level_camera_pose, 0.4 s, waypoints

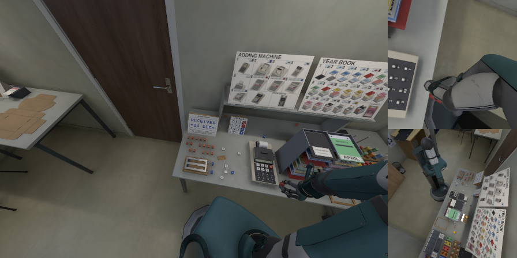R 446 713 147, -45 80 40, 61 60 -52, 0, tips 54 48 116, 20 48 121, 5 37 105. Base. Camera 902, 0 81 59, 100 0 0
R611678287455580540561560448000t500500500i500500500m500500500 B500500500

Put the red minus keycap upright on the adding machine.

R611689287t499500500
